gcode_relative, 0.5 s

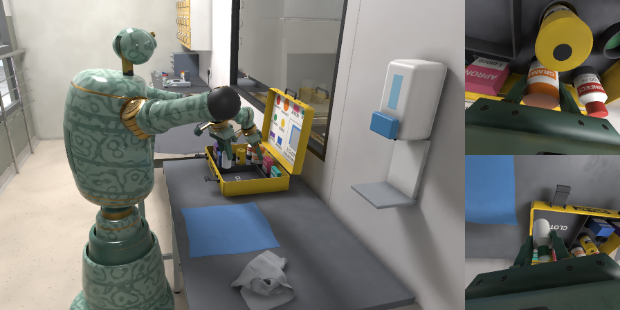R 394 -218 174, 26 4 -96, -15 99 0, 35. L 645 -41 67, 37 -7 -93, 21 98 1, 57. Base. Camera -132 -1290 663, 42 82 -38, 89 -45 3

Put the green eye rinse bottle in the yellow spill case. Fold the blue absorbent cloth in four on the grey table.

T1 G91 G1 X0.0 Y0.0 Z0.0 A0.0 B0.0 C0.0 S29.8
T2 G91 G1 X0.4 Y-0.2 Z-2.4 A0.5 B-0.1 C0.0 S72.2
